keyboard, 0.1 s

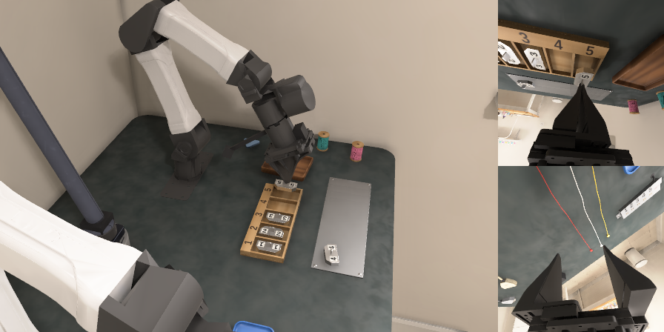R -28 577 263, 33 94 -3, 68 -22 70, 75. L 85 634 825, 47 87 -15, 29 1 96, 1. Camera 691, 0 59 81, 100 0 0

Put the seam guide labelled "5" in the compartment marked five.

L> x1
